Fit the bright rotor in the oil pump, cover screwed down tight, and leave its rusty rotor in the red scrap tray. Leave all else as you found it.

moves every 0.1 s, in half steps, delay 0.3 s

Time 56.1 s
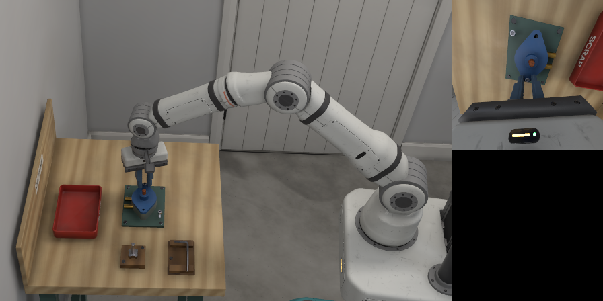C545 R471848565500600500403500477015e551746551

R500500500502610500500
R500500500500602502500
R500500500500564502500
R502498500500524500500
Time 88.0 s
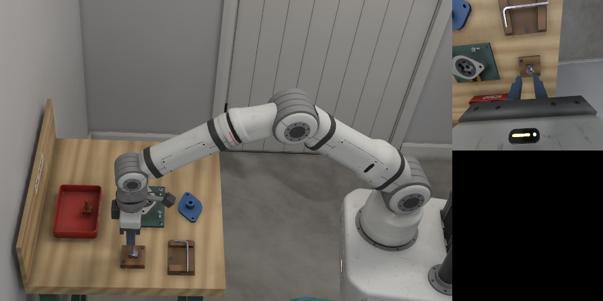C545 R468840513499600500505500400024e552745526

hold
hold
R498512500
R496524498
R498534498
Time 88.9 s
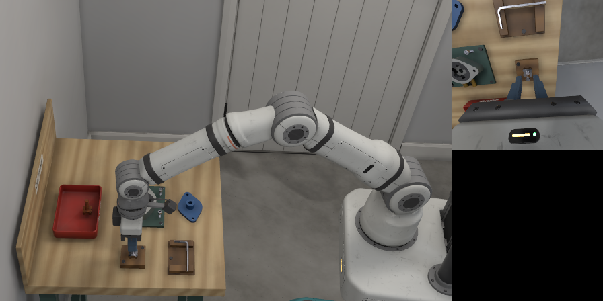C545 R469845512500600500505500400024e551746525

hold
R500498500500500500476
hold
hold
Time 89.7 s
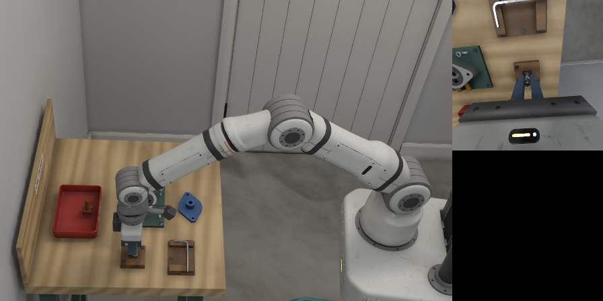C545 R468849512500600500505500400010e550748525

hold
R500484500
R500466500
R500450502
R501446510
R502460532
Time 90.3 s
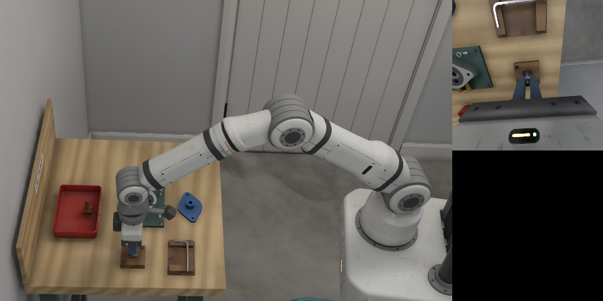C545 R468847512500600500505500400009e551747525

R503480558
R505492584
R506498601
R508498607
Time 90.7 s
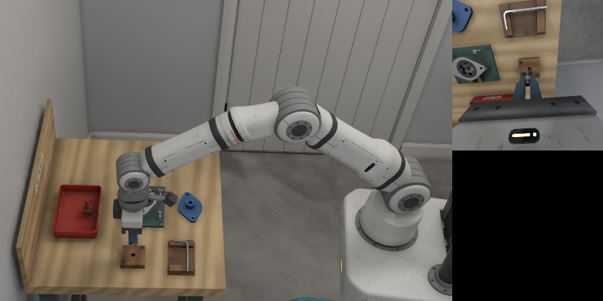C545 R469839514500600500505500400009e553743527

R506498607
R506500603
R505506592
R505518562
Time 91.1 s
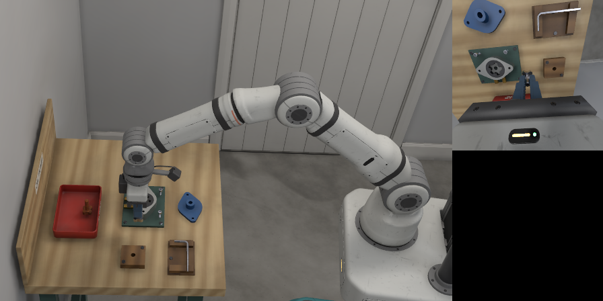C545 R470838534500600500505500400009e555741536

R502530530
R501530510
R502524502
R502512500
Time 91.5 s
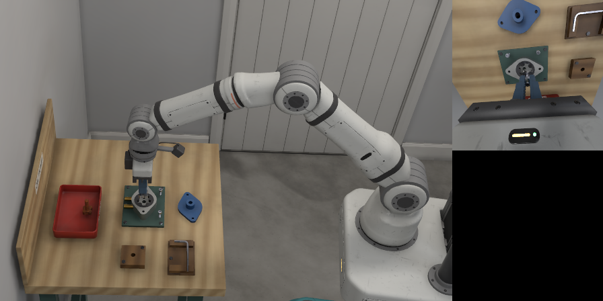C545 R471840553500600500505500400009e555741545

R500504498
hold
hold
hold
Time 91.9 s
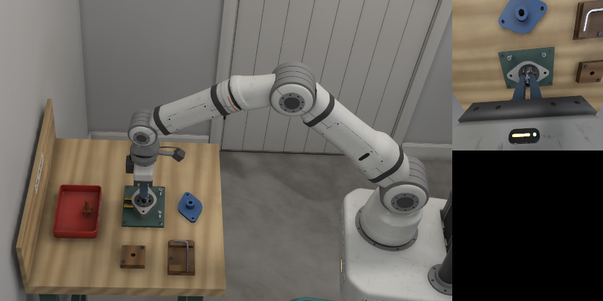C545 R472845554500600500505500400009e553743546

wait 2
R500502500
R500506500
R502508500
R502508500
R500510500
R500510500
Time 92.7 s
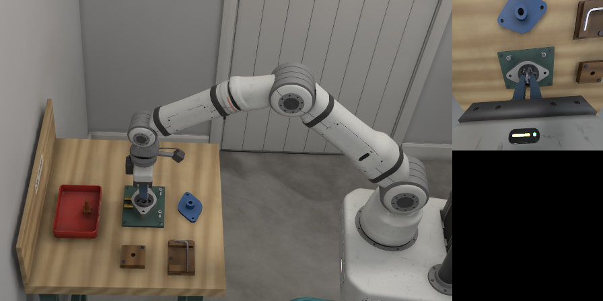C545 R471846554500600500505500400009e553743546

R500508500
hold
R500500500
hold
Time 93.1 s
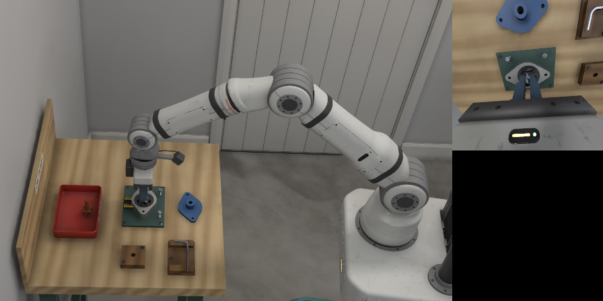C545 R471848554500600500505500400009e552744546

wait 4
R500500500500500500515
hold
hold
hold
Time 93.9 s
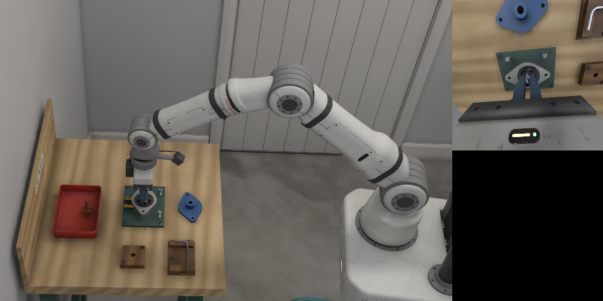C545 R471848554500600500505500400009e552744546

hold
hold
hold
R500490500
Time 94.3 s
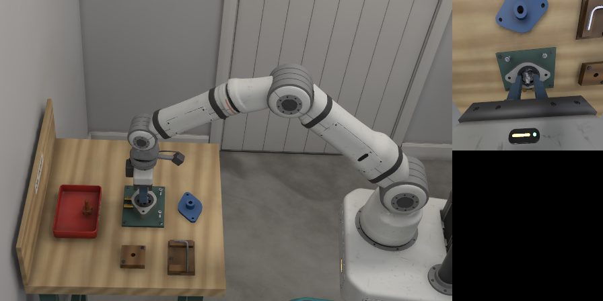C545 R471848554500600500505500400024e552744546

R502474500500502500512
R508460500500500500500
R518458501
R540466502500494500500
R568482504500488498500
R590492505500486498500
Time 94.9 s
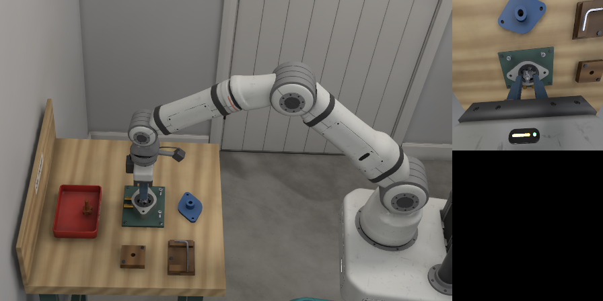C545 R473842554500600500505500400032e555740546

R602496506500484500500
R598502506500484500500
R582510505500488500500
R552528505500492498500
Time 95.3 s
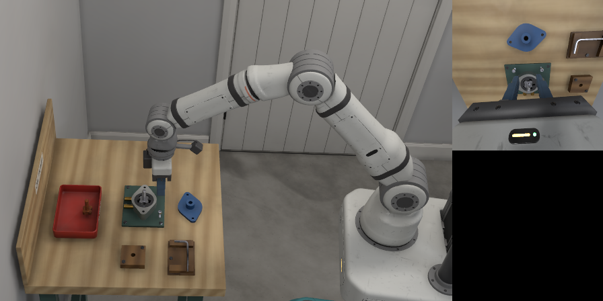C545 R485839555500600500512500401036e563732546

R524544501
R506548500500498498500
R500538500
R500522500
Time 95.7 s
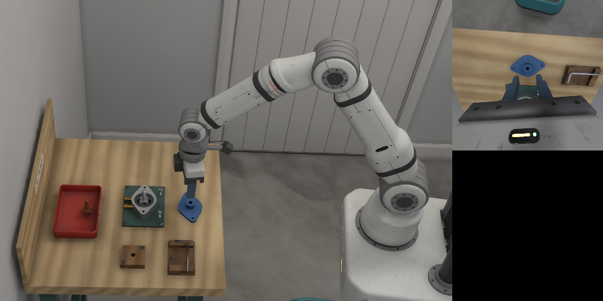C545 R502841556500600500521500402036e573724546

R500508500
hold
hold
hold
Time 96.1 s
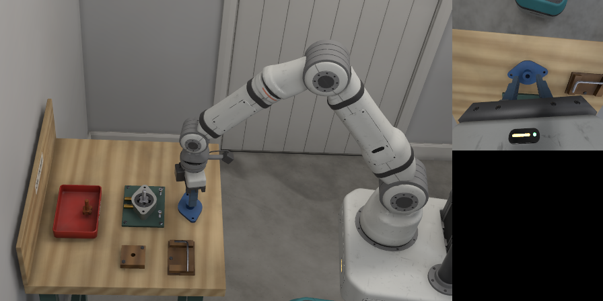C545 R503849556500600500522500402036e569727547

R500508500
R500518500
R500524500
R500524500
R502520500
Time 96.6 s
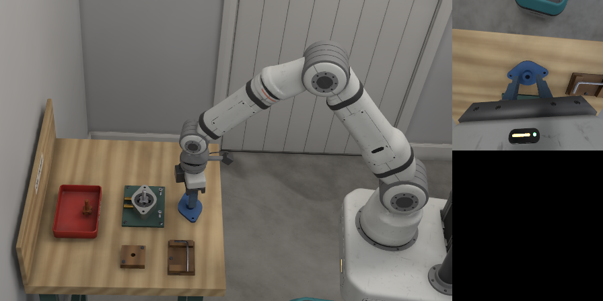C545 R503851556501600500522500402036e568727547

R502514500
R500506500
hold
R500500500500500500464
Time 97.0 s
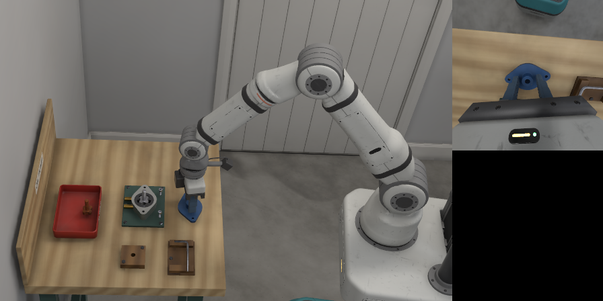C545 R503856556501600500522500402036e566730547

hold
hold
R500498500
hold
hold
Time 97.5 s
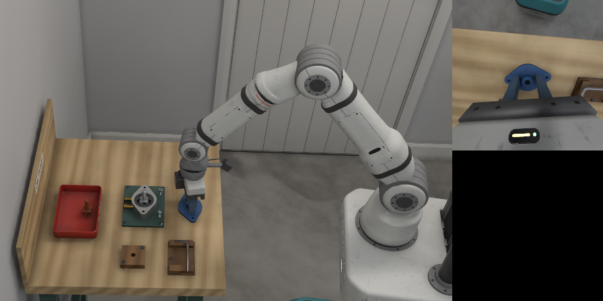C545 R503856556501600500522500402030e565730547

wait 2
R500482500
R500462500
R500436500
R500420500500502500500
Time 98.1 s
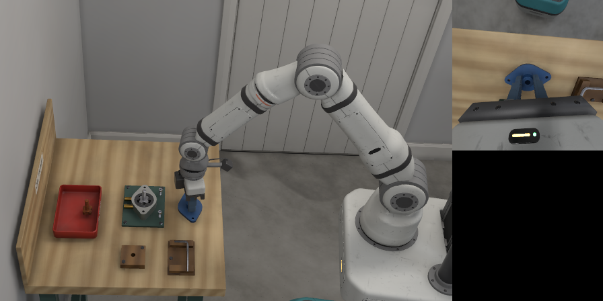C545 R503856556501600500522500402023e565730547

R494424500500504500500
R484442499500506500500
R454468497500510500500
R424486496500512500500
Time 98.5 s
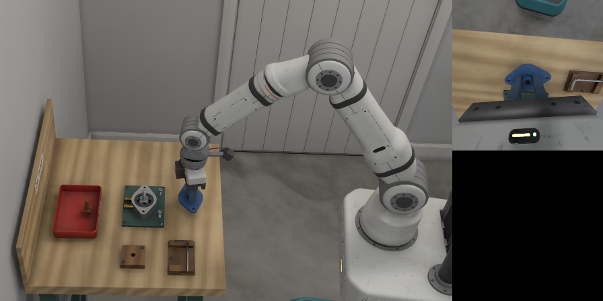C545 R502844556500600500521500402023e572725546

R404498495500514500500
R400500494500514500500
R412504493500512502500
R430508494500508502500
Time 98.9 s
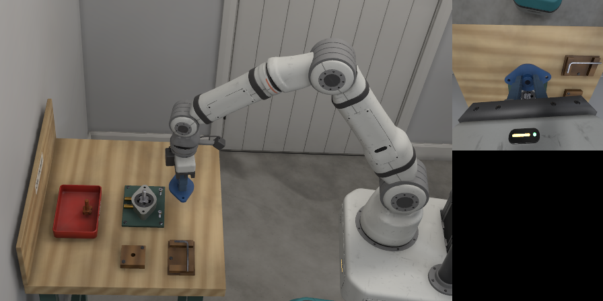C545 R493836555500600500515500401023e570726546

R456512496
R478514499500502502500
R494510500
hold
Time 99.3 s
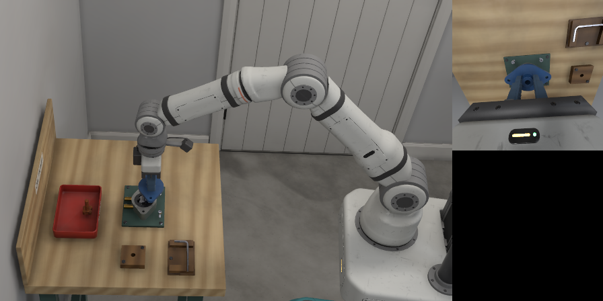C545 R475837554501600500506500400023e557738546

hold
hold
hold
hold
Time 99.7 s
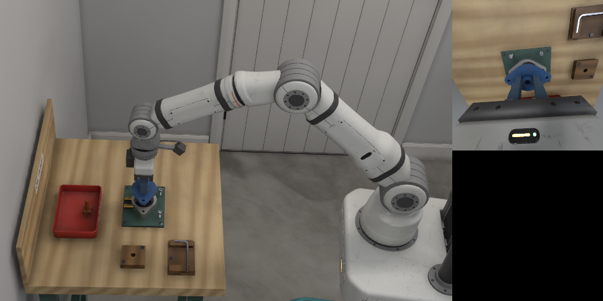C545 R472839554500600500505500400023e555740546

hold
R500502502
R500506502
R500510500
R502510500
R502510500
R500510500
R500510500
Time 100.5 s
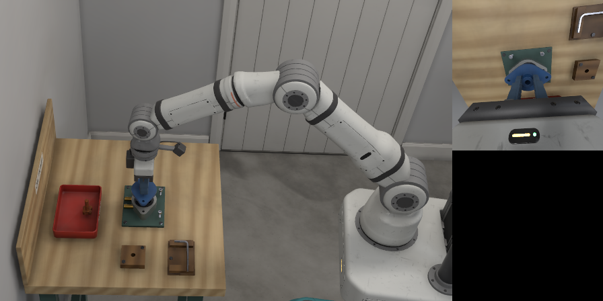C545 R472840554500600500505500400023e555741546

R500510500
R500510500
R500510500
R500510500
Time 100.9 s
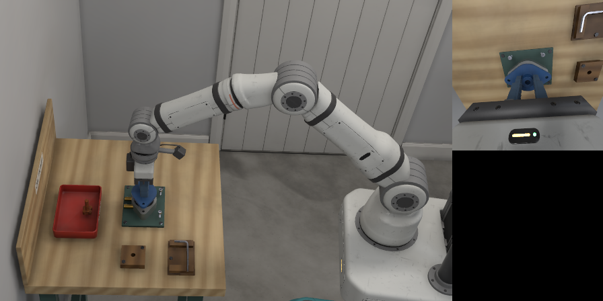C545 R472843554500600500505500400023e554742546

R502510500
R502510500
R500510500
R500510500
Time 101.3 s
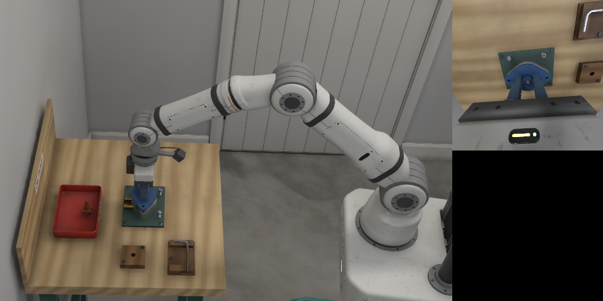C545 R472845554500600500505500400023e553743546

R500510500
R500508500
R500498500
hold
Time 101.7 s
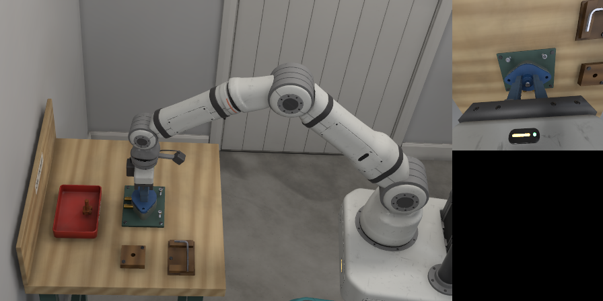C545 R472848554500600500505500400023e552744546

hold
hold
hold
hold
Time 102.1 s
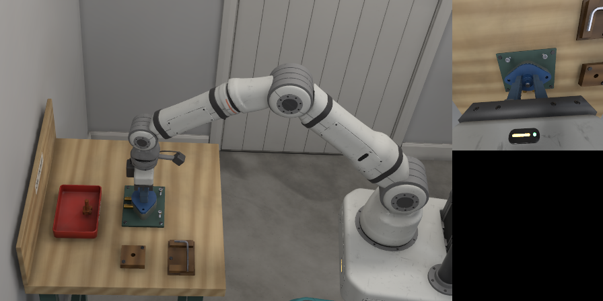C545 R472848554500600500505500400023e552744546

R502498500500500500511
R502500500
R500500500
hold
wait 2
